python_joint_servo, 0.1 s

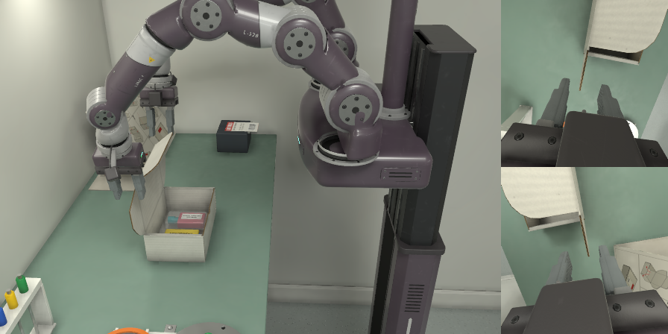R joints 0 27 55 47 16 53 -100, 526 -144 1081, -1 22 -98, 100 0 -1, 41. L joints 5 41 20 77 18 46 -107, 522 176 1083, -2 -23 -97, -100 -1 2, 42. Torso joints 885. Base. Camera 178 1079 1650, 7 -87 -48, -100 -7 -2
right.servo_j([0.006, 0.465, 0.952, 0.822, 0.273, 0.933, -1.743])
right.gripper.move(0.041)
left.servo_j([0.081, 0.707, 0.346, 1.350, 0.318, 0.798, -1.868])
left.gripper.move(0.042)
torso.move(0.885)
base.move(0.000, 0.000, 0.000)

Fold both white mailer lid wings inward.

right.servo_j([0.006, 0.463, 0.954, 0.824, 0.273, 0.931, -1.743])
left.servo_j([0.081, 0.706, 0.347, 1.352, 0.318, 0.796, -1.867])
